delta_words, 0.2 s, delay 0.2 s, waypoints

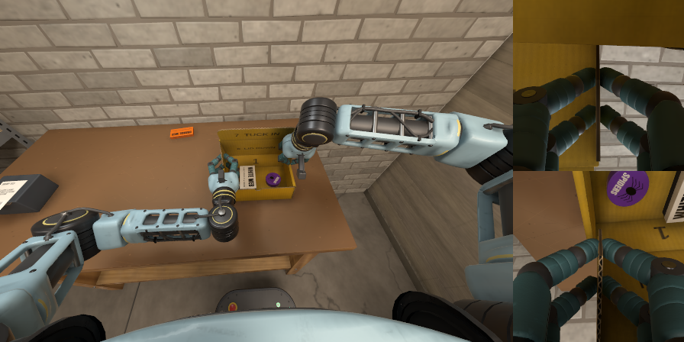R 108 390 373, -2 89 46, -100 -3 1, 0, tips 19 -5 130, 19 8 131, -19 6 131, -19 -6 130. L -104 412 369, -14 14 98, -99 3 -14, 0, tips 19 5 130, 19 -7 130, -19 -7 130, -19 6 130. Base. Head -3 51. Camera 1409, 0 78 63, 100 0 0

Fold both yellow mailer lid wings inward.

R left 1 down 8 near 7 tipaway 5 tipleft 1t500506497i500490495m500489494r500509495 L right 1 down 8 near 5 tipaway 5 cw 1 open 1t500476485i500533475m500533474r500467475 B500500500
